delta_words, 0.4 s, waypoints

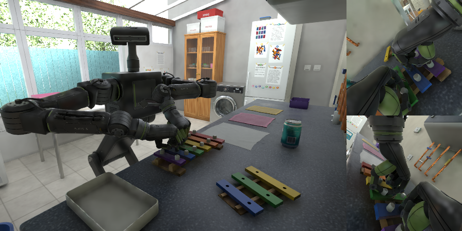R 12 300 610, 48 87 13, 84 -50 24, 0, tips 21 44 80, 18 46 124, 6 44 75, -10 40 66, -22 39 60. L 17 314 677, 5 100 -6, -66 8 75, 3, tips 18 -34 106, 18 -59 108, 7 -44 63, -10 -41 57, -22 -42 51. Base. Camera 352, 0 28 96, 100 0 0

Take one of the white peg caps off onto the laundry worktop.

R left 2 down 19 tipleft 2t500500500i502488494m500500500r500500501l500500501 L up 12 near 1 cw 1 close 3t502485491i504516490m500500500r501500501l501501500 B500500500
